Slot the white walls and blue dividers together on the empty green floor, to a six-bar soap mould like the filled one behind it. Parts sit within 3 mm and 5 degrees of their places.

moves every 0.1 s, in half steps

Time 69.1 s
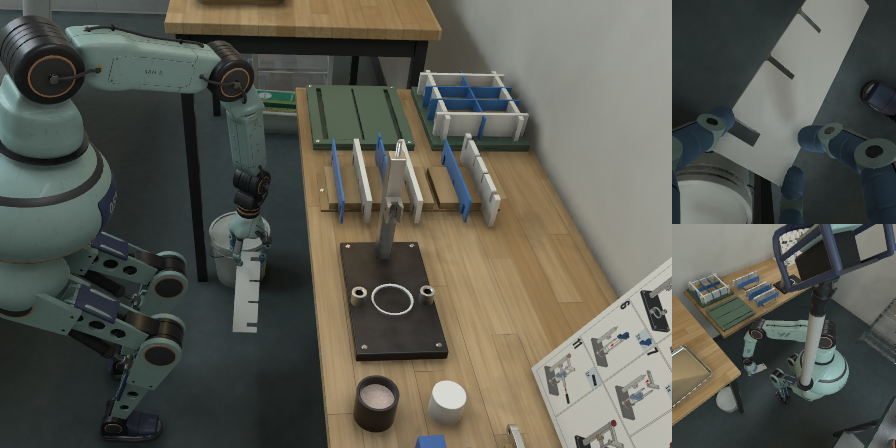C540 R453812582490599490403488480049t500450650i518510646m481519648e447667569

R501464502e498462501
R500468500e498468501
R502464499e501462502
R502464499e501464502
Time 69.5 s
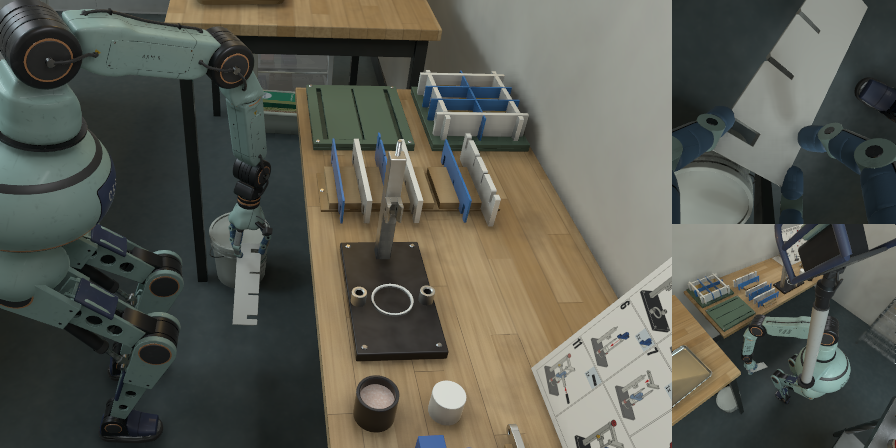C540 R453804582490599490403489480049t500450650i518510646m481519648e447659569

R501464502e501462502
R501466502e500466503
R500460500e502458503
R502458499e504456505
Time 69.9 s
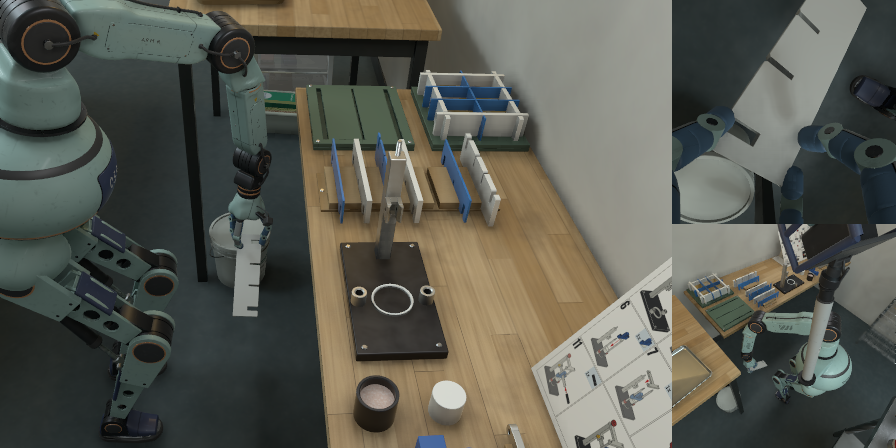C540 R454796582490599490403489481049t500450650i518510646m481519648e447651570

R502462499e504460505
R500466500e502464503
R500466500e502464506
R500468500e502464506
